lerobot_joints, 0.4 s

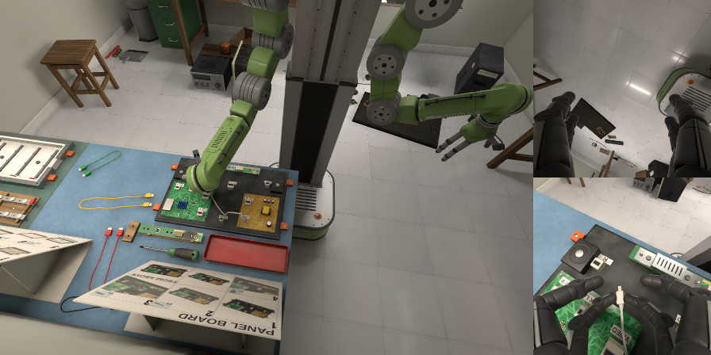R joints 18 -18 62 38 22 -134 -91, 325 -392 43, -50 -31 -81, -52 86 0, 44, tips 18 -30 130, 18 30 131, -18 9 143, -18 -16 146. L joints 72 -15 21 116 47 -149 94, 126 523 141, -17 20 -96, 35 -90 -25, 126, tips 18 74 147, 18 -74 147, -18 -74 147, -18 74 147. Torso joints 773. Base. Camera 805 -94 825, -55 -7 -83, -14 99 1
{"right_j1.pos": 17.6, "right_j2.pos": -18.0, "right_j3.pos": 62.2, "right_j4.pos": 38.0, "right_j5.pos": 22.3, "right_j6.pos": -134.2, "right_j7.pos": -91.0, "right_grip.pos": 35, "right_thumb_x.pos": 18.4, "right_thumb_y.pos": -30.1, "right_thumb_z.pos": 130.3, "right_index_x.pos": 18.4, "right_index_y.pos": 30.0, "right_index_z.pos": 130.8, "right_middle_x.pos": -18.4, "right_middle_y.pos": 8.7, "right_middle_z.pos": 143.4, "right_ring_x.pos": -18.4, "right_ring_y.pos": -15.6, "right_ring_z.pos": 146.0, "left_j1.pos": 72.2, "left_j2.pos": -14.6, "left_j3.pos": 20.6, "left_j4.pos": 116.0, "left_j5.pos": 46.7, "left_j6.pos": -148.9, "left_j7.pos": 93.7, "left_grip.pos": 100, "left_thumb_x.pos": 18.4, "left_thumb_y.pos": 74.0, "left_thumb_z.pos": 146.6, "left_index_x.pos": 18.4, "left_index_y.pos": -74.1, "left_index_z.pos": 146.5, "left_middle_x.pos": -18.4, "left_middle_y.pos": -74.1, "left_middle_z.pos": 146.5, "left_ring_x.pos": -18.4, "left_ring_y.pos": 74.1, "left_ring_z.pos": 146.5, "t1.pos": 772.8, "forward.pos": 0.0, "left.pos": 0.0, "turn_left.pos": 0.0}

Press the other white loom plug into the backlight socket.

{"right_j1.pos": 17.6, "right_j2.pos": -17.9, "right_j3.pos": 62.2, "right_j4.pos": 37.9, "right_j5.pos": 22.2, "right_j6.pos": -134.2, "right_j7.pos": -91.0, "right_grip.pos": 35, "right_thumb_x.pos": 18.4, "right_thumb_y.pos": -30.0, "right_thumb_z.pos": 130.4, "right_index_x.pos": 18.4, "right_index_y.pos": 29.6, "right_index_z.pos": 130.2, "right_middle_x.pos": -18.4, "right_middle_y.pos": -9.3, "right_middle_z.pos": 132.5, "right_ring_x.pos": -18.4, "right_ring_y.pos": 2.4, "right_ring_z.pos": 138.1, "left_j1.pos": 72.2, "left_j2.pos": -14.6, "left_j3.pos": 20.6, "left_j4.pos": 116.0, "left_j5.pos": 46.7, "left_j6.pos": -148.9, "left_j7.pos": 93.7, "left_grip.pos": 100, "left_thumb_x.pos": 18.4, "left_thumb_y.pos": 74.0, "left_thumb_z.pos": 146.6, "left_index_x.pos": 18.4, "left_index_y.pos": -74.1, "left_index_z.pos": 146.5, "left_middle_x.pos": -18.4, "left_middle_y.pos": -74.1, "left_middle_z.pos": 146.5, "left_ring_x.pos": -18.4, "left_ring_y.pos": 74.1, "left_ring_z.pos": 146.5, "t1.pos": 772.8, "forward.pos": 0.0, "left.pos": 0.0, "turn_left.pos": 0.0}
